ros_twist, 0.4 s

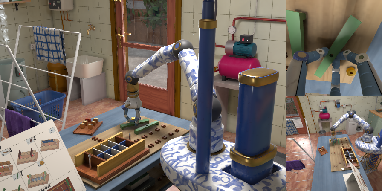R 577 -12 35, -1 -1 -100, 98 -18 -1, 14, tips 0 -22 146, 7 9 141, -7 9 141. Base. Camera -812 1000 785, 75 -58 -33, -62 -78 -2

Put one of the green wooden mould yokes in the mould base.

twist: {linear: {x: 0.001, y: 0.000, z: 0.039}, angular: {x: 0.00, y: 0.00, z: 0.00}}
gripper: {position: 0.000}
thumb: {thumb_x: 0.000, thumb_y: 0.000, thumb_z: 0.000}
index: {index_x: 0.000, index_y: 0.000, index_z: 0.000}
middle: {middle_x: 0.000, middle_y: 0.000, middle_z: 0.000}
cmd_vel: {linear: {x: 0.000, y: 0.000}, angular: {z: 0.000}}
